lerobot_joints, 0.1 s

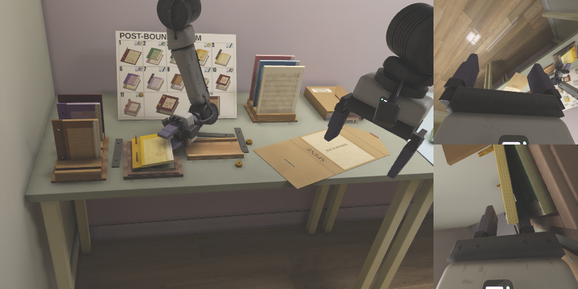R joints 0 32 -93 55 -74 -87 77, 196 -341 60, 97 -19 -17, -14 18 -97, 37. L joints 39 39 -52 110 55 -92 -139, 473 183 389, 9 -14 -99, -24 -96 12, 94. Torso joints 758. Base. Camera 1021 177 693, -77 -33 -54, -45 89 9
{"right_j1.pos": 0.3, "right_j2.pos": 31.8, "right_j3.pos": -92.9, "right_j4.pos": 54.8, "right_j5.pos": -74.1, "right_j6.pos": -87.2, "right_j7.pos": 76.9, "right_grip.pos": 39, "left_j1.pos": 39.1, "left_j2.pos": 39.4, "left_j3.pos": -52.3, "left_j4.pos": 110.1, "left_j5.pos": 55.4, "left_j6.pos": -92.0, "left_j7.pos": -139.2, "left_grip.pos": 100, "t1.pos": 758.3, "forward.pos": 0.0, "left.pos": 0.0, "turn_left.pos": 0.0}

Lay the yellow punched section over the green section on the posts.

{"right_j1.pos": -0.1, "right_j2.pos": 31.4, "right_j3.pos": -92.9, "right_j4.pos": 55.0, "right_j5.pos": -74.2, "right_j6.pos": -87.6, "right_j7.pos": 76.4, "right_grip.pos": 39, "left_j1.pos": 39.1, "left_j2.pos": 39.5, "left_j3.pos": -52.3, "left_j4.pos": 110.2, "left_j5.pos": 55.4, "left_j6.pos": -92.0, "left_j7.pos": -139.2, "left_grip.pos": 100, "t1.pos": 758.3, "forward.pos": 0.0, "left.pos": 0.0, "turn_left.pos": 0.0}
